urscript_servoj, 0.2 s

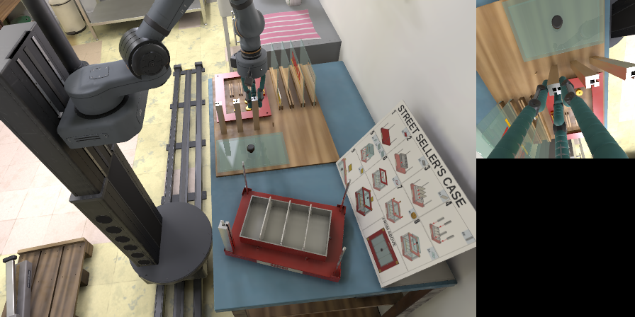R joints -9 -17 43 122 -4 17 -98, 495 163 131, -1 0 -100, -87 -49 1, 26. Torso joints 880. Base. Camera 444 -698 875, -3 63 -77, 99 -8 -10
servoj([-0.1604, -0.2945, 0.7504, 2.1364, -0.0722, 0.3018, -1.7131])
rq_move(204)
set_torso([0.880])
set_base([0.000, 0.000, 0.0000])

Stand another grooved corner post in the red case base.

servoj([-0.1598, -0.2953, 0.7302, 2.1404, -0.0759, 0.3197, -1.7184])
rq_move(254)
